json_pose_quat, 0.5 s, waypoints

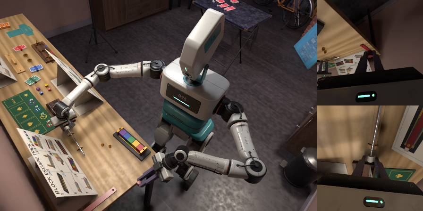R 536 -538 19, -7 -25 -97, 97 -24 -1, 36. L 544 69 138, 59 -38 -71, 54 84 0, 21. Base. Camera 872 314 1192, -55 -34 -76, -61 79 8
{"right": {"position": [0.536, -0.538, 0.019], "rotation": [0.079, 0.779, 0.613, -0.104], "gripper": 0.036}, "left": {"position": [0.544, 0.069, 0.138], "rotation": [0.366, 0.260, 0.887, -0.106], "gripper": 0.021}, "base": [0.000, 0.000, 0.000]}

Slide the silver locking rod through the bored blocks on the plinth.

{"right": {"rotation": [0.077, 0.779, 0.613, -0.104], "gripper": 0.000}, "left": {"gripper": 0.000}}
